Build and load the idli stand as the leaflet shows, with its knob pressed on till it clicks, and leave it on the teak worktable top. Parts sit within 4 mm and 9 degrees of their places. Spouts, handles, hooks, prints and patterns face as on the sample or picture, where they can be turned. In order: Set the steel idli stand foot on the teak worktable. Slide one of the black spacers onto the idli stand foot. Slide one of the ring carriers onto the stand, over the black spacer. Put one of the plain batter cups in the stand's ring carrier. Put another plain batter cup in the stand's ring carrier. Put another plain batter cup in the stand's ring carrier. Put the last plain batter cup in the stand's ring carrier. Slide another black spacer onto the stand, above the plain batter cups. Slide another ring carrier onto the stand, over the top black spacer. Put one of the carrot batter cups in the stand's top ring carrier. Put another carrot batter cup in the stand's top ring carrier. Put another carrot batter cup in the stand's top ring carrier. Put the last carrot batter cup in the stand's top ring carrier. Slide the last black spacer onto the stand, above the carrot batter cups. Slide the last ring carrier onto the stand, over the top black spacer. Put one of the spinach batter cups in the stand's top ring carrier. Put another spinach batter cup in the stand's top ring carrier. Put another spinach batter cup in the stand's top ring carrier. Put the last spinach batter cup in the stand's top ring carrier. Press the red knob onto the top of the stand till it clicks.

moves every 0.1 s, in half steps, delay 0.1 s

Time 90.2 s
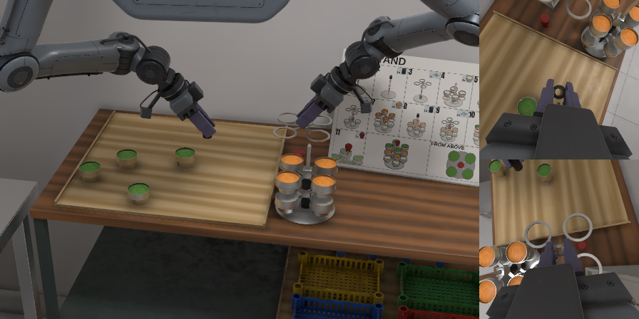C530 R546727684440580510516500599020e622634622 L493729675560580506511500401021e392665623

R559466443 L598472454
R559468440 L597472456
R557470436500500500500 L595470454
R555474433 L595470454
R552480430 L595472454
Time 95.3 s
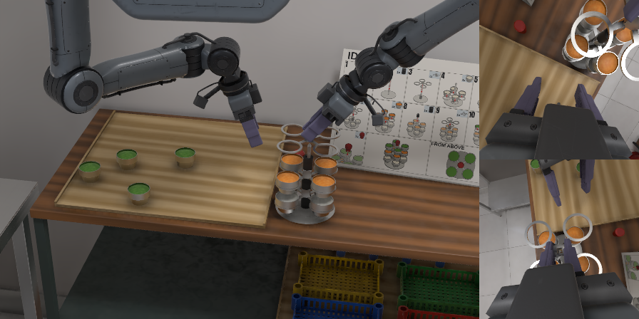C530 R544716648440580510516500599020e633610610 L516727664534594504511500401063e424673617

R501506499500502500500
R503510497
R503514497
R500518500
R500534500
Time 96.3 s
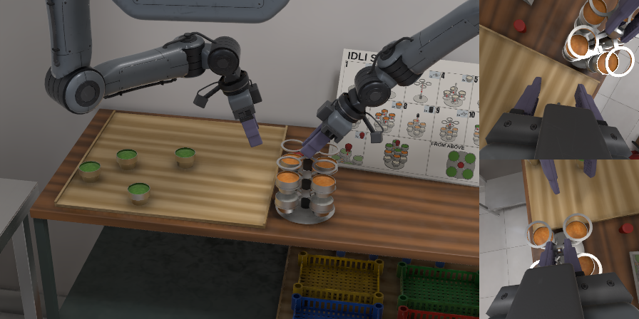C530 R545727648441580510517500599020e630618609 L516727664534594504511500401063e425673617

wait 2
R500500500500500500540
R500500500500500500540
R500500500500500500540
R500500500500500500540
R500500500500500500540
R500500500500500500535
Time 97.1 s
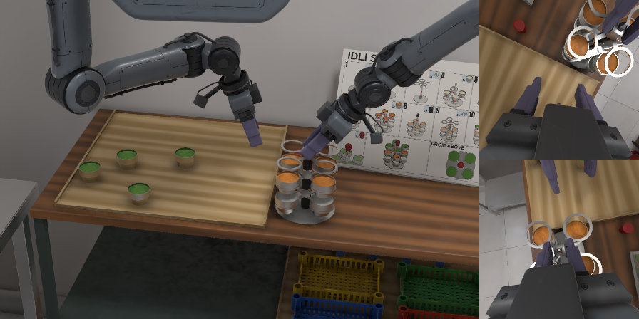C530 R545727648440580510517500599036e630619609 L516727664534594504511500401063e425673617

hold
hold
R503498500 L499500501
R513484499 L487504504500498500500
R521468499 L474508508500494500500
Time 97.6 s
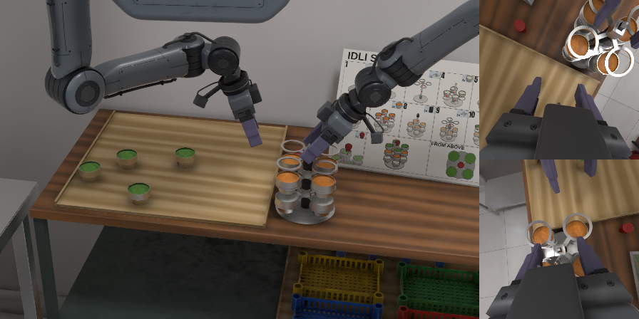C530 R545726648440580510517500599064e630618609 L516727664534594504511500401063e425673617

R517456506499502499500 L457514514500490500500
R501452518499504496500 L442518518500484500500
R467462538499506493500 L429520522500478500500
R437478553497508491500 L425520523501476499500
R419500557497508491500 L422520523500476500500
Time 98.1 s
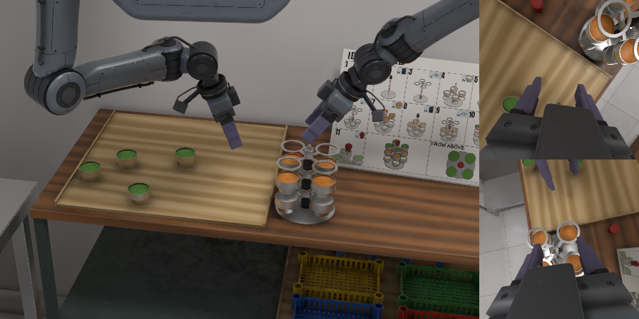C530 R544716653444582511520500598064e633611611 L502731669533594509525500403063e415672614

R415516556500506492500 L423520525500478500500
R415532550500506492500 L425522523500480500500
R415542541497506491500 L423520525500480500500
R415548539497506491500 L425520523500478500500
R419550537499506493500 L425520523501478501500
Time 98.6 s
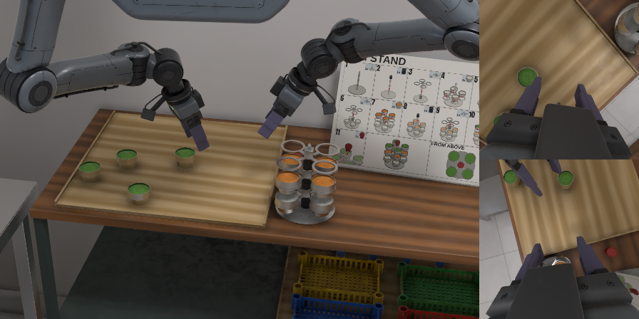C530 R520723667452587513526500596064e618640617 L481737676531594515545500411063e402668609

R419550537497508491500 L423522522500478500500
R418548539497508491500 L423522525500478500500
R415544541497508491500 L423522525500478500500
R416542543497508491500 L425522523500478500500
R418542541497508491500 L423522522500480500500
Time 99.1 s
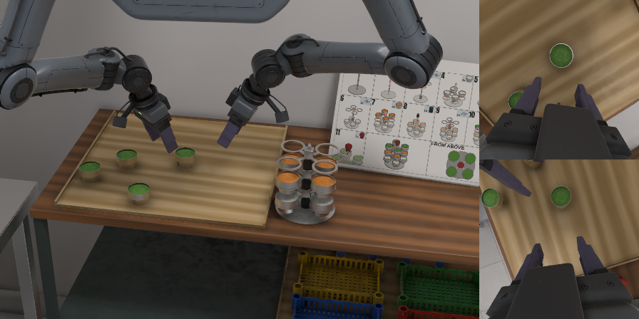C530 R500735678458590514532500595064e594660627 L462742682527594521561500421063e394665606

R419542543497508491500 L423520522500480500500
R419542540497506491500 L430522520501480501500
R423540539499506493500 L439522521501482501500
R440532530499506493500 L453518515500486500500
R460522522 L467512510500490500500
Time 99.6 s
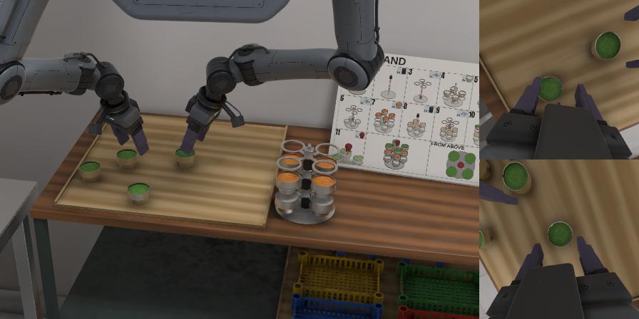C530 R476748690467593514539500592064e567667639 L441749689522594526576500435063e389662604

R480512511500502497500 L484508504500494500500
hold
hold
hold
R501512501 L503512500
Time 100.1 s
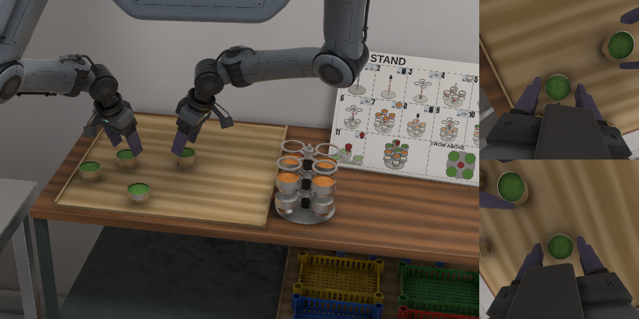C530 R472750692469594514540500591064e559667642 L438750690521594527578500437063e388662604

R503526500 L503524500
R503528500 L503526500
R500524500 L500524500
R499514499 L499514501
R500506500
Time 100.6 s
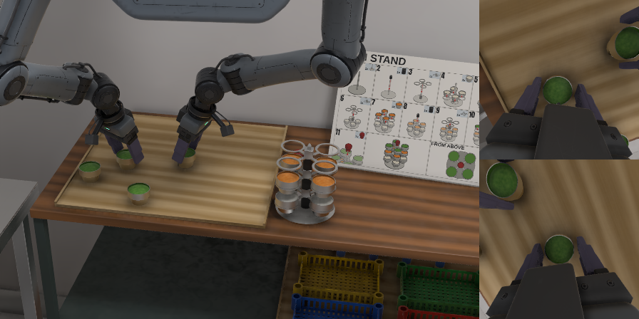C530 R472756692469594514540500592064e558667643 L438756690521594527578500437063e390663605

hold
hold
R500498500500500500487 L499500499500500500487
hold
hold
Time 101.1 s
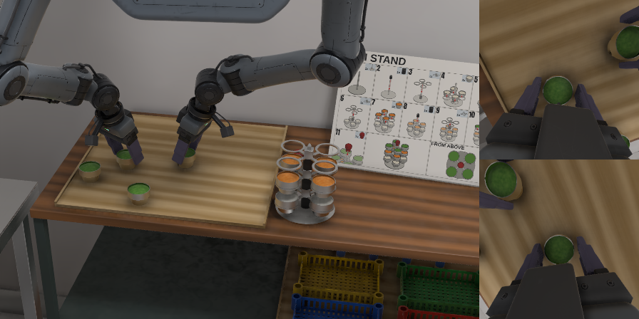C530 R472756692469594514540500591064e558667643 L438756690521594527578500437063e390663605

hold
hold
hold
R500498500 L500496500
R500486500 L501482501
R501468499 L504464499500502500500
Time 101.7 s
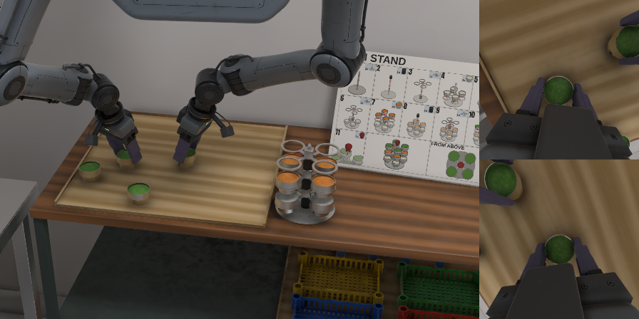C530 R472756692469594514540500591052e558667643 L438756689521594527578500437052e390663605

R514452495500498500500e533498496 L526448489500506500500
R531440486500496500500 L548442475500508500500
R554440481500494500500 L573448465500510500500
R567448474499494501500 L584456460500512500500
R574454473500494500500 L588464456500514500500
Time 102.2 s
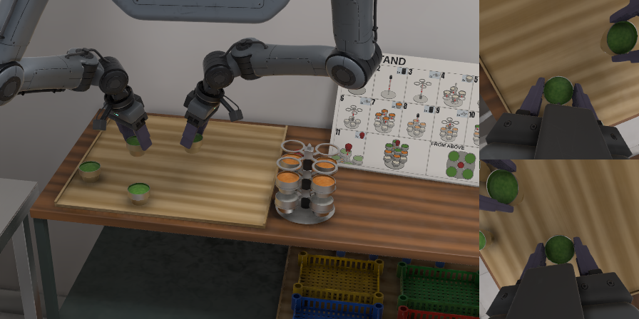C530 R477744690469594514539500592052e568667639 L445744686522594526575500434052e389662601

R575458471500492500500 L588468456500514500500
R577460470500492500500 L590470457500514500500
R578462468499492499500 L592472457500514500500
R578462468499492499500 L591472456500514500500
R577464470499494501500 L588472456500514500500
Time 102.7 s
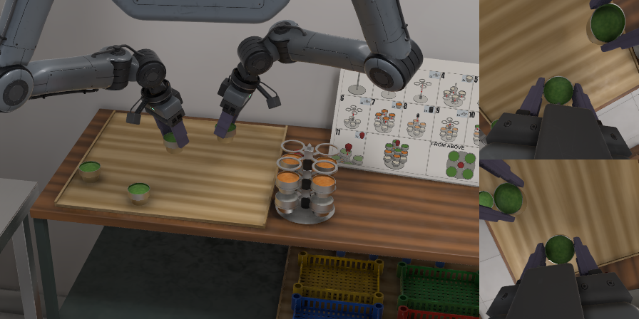C530 R500731681468594511532500595052e586663631 L472734672526594522565501424052e394664600

R580466470499494501500 L588472456500514497500
R581466468500492500500 L591470456500514497500
R580468470500492500500 L588470456500514500500
R581472468500492500500 L590472457500514500500
R582478467499494499500 L591474456500514500500
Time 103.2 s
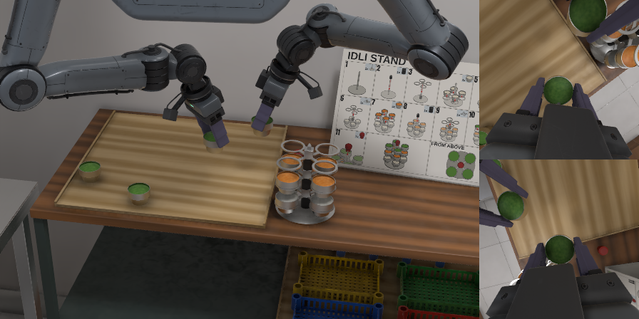C530 R521721672467594509525500597052e606652623 L496726659529594519554500416052e399668610

R582484464500494500500 L592474454500512500500
R584492463500494500500 L591478456500512500500
R582498461500494500500 L592484454499514499500
R577506464500494500500 L588490456499514499500
R570512468500494500500 L581498460500512500500
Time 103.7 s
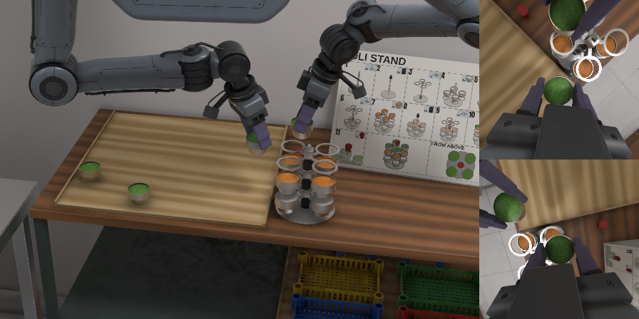C530 R544717662467594507519500598052e624631613 L521719647531594515543500410052e415672624

R553514477500496500500 L563504470500508500500
R536512485500496500500 L543508478500506500500
R517508492 L520506489500504500500
hold
hold
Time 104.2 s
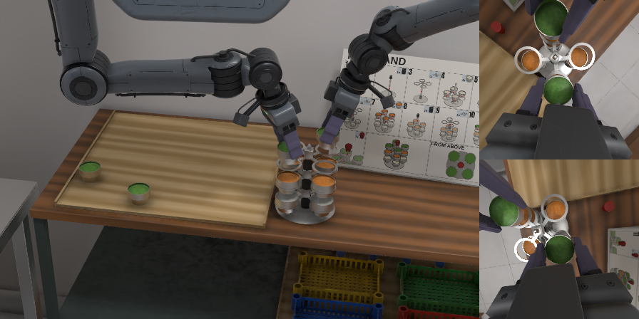C530 R557720656466594505515500599052e630618610 L536720639532594513536501407052e428673627

hold
R500510500 L500510500
R500522500 L500522503
R499526499 L500526503497498500500
R500526500 L501524501
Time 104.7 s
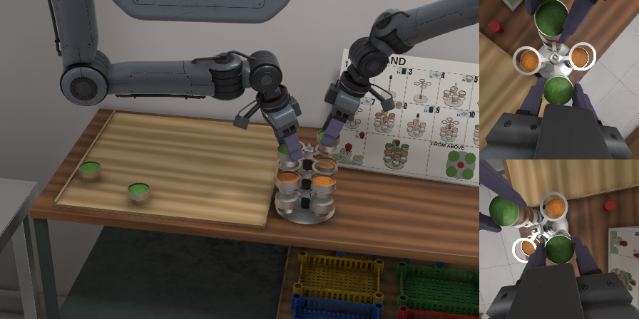C530 R557723656466594505515500599052e630620609 L536723639532594513536500407052e428673626

R500520500 L501518499500500500500
R500512503 L500514500
hold
R500502500
hold
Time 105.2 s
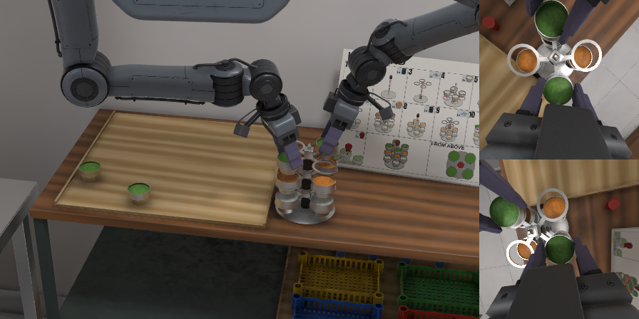C530 R557727656466594505515500599052e628623608 L537727640532594512537500407052e429673625

hold
R501500499500500500511 L500502500500500500511
hold
R500502500
hold
hold
